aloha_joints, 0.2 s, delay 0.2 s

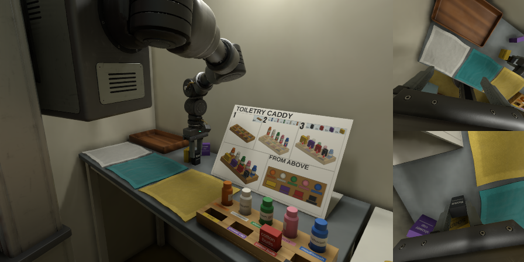R joints 79 1 -110 65 -67 -2 81, 552 -52 850, 0 0 -100, -97 26 0, 33. L joints 117 35 -116 107 -74 18 159, 513 274 1113, 0 0 -100, 0 -100 0, 110. Torso joints 826. Camera -291 -528 1219, 84 47 -27, 49 -87 -1
[2.040, 0.618, -2.024, 1.869, -1.298, 0.312, 2.778, 1.00, 1.376, 0.013, -1.921, 1.127, -1.171, -0.029, 1.405, 0.30, 0.826]

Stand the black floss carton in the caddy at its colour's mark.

[2.038, 0.618, -2.024, 1.871, -1.297, 0.310, 2.780, 1.00, 1.438, 0.094, -1.872, 1.423, -1.241, -0.085, 1.597, 0.29, 0.827]
